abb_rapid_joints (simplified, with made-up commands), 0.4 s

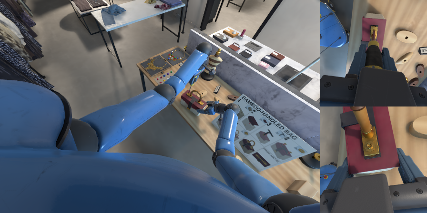R joints 8 19 71 43 -77 -77, 613 -146 943, 31 62 -72, 89 -45 0, 83. L joints -22 57 48 0 -105 79, 675 -20 1128, 0 1 -100, 85 -53 0, 30. Torso joints 810. Base. Head 18 60. Camera 93 21 1719, 48 15 -87, 31 -95 0
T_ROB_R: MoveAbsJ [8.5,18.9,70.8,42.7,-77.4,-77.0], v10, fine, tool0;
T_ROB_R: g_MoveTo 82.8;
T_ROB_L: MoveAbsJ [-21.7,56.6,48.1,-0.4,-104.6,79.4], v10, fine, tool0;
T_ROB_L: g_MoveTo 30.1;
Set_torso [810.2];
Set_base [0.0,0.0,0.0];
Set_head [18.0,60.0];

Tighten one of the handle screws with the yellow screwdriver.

T_ROB_R: g_MoveTo 78.0;
T_ROB_L: MoveAbsJ [-21.8,57.0,46.8,-0.4,-103.7,30.4], v20, fine, tool0;
T_ROB_L: g_MoveTo 0.3;
Set_base [0.0,-0.1,0.0];
Set_head [17.9,60.0];
